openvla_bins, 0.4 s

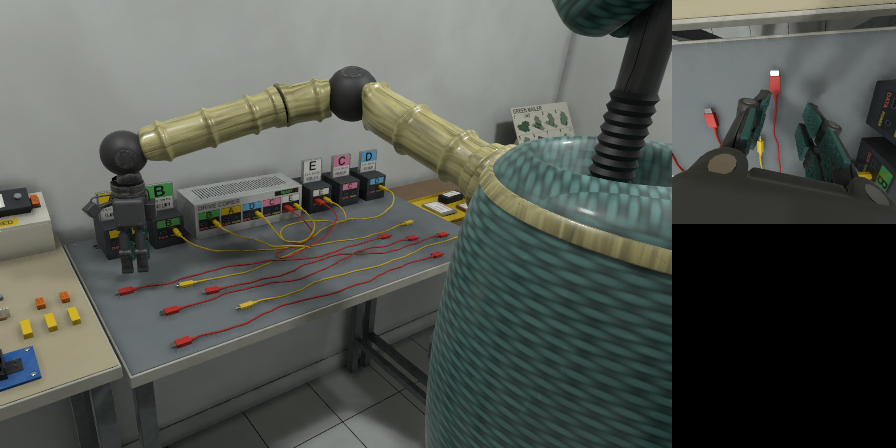R -424 73 1059, -7 91 41, -28 -41 87, 44. Base. Camera 598, 6 -91 -41

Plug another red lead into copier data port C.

125 137 115 130 106 118 100 128 128 128
